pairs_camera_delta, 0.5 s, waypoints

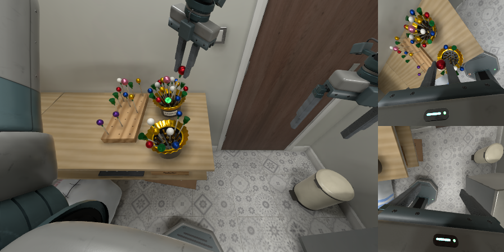R 395 7 419, 0 66 75, 96 21 -19, 128. L -24 -192 483, -26 49 83, 80 59 -10, 29. Base. Camera 644, 0 -67 -75

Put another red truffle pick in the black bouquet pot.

R: position x=+0 y=+0 z=+0 rotation rx=+0.1 ry=+0.0 rz=+0.0 | L: position x=+86 y=+117 z=+53 rotation rx=-0.3 ry=-3.4 rz=+3.5 grip=-1 | base forward=+0 left=+0 turn_left=+0.0
